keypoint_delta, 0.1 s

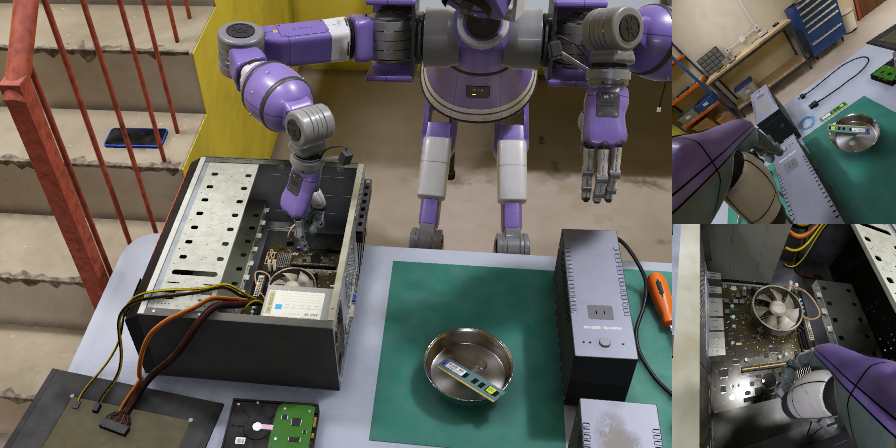R -105 1113 1153, 34 90 28, -69 44 -57, 0, tips 33 78 94, 29 110 122, 5 40 64, -10 37 59. L 346 885 1001, 0 100 0, 15 0 99, 96, tips 15 12 123, 21 -106 124, 4 -106 125, -13 -107 122. Camera 1194, -5 70 71, 100 7 0

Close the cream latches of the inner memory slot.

R471502507490509487488506487t500500500i500500500m500500500r500500500 L500500500
